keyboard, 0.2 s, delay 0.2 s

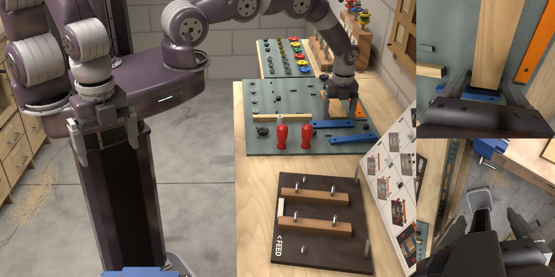R -217 468 700, 0 100 0, -85 0 -53, 94. L 408 740 1270, 0 100 0, 100 0 -4, 78. Base. Camera 1630, -2 54 84, 100 4 0

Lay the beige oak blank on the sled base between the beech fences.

L> x40
